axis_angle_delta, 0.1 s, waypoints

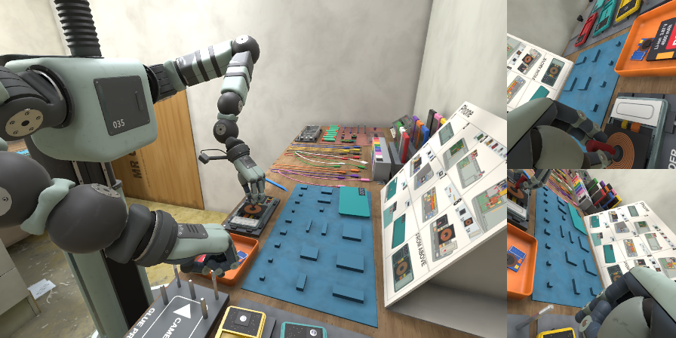R 462 -246 94, 14 14 -98, 69 69 20, 0, tips 18 37 68, 14 40 105, 5 36 63, -9 34 56. L 420 52 51, 7 0 -100, -83 55 -6, 5, tips 12 -30 105, 20 -48 105, 5 -48 106, -9 -36 47. Base. Camera 614 -508 381, -29 88 -38, 95 29 -6

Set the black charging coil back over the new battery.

right position: 0.0 0.0 0.0; rotation: 0.32 -0.88 -0.35 0.6; thumb: 0.0 0.0 0.0; index: 0.0 -0.1 0.0; middle: 0.0 0.0 0.0; ring: 0.0 0.0 0.1
left position: 0.0 0.1 -0.4; rotation: 0.55 0.13 -0.83 0.1; gripper: 0.0; thumb: 0.1 -1.0 -0.3; index: -0.1 0.5 -0.2; middle: 0.0 0.3 -0.2; ring: 0.0 0.0 0.0
base: 0.0 0.0 0.0
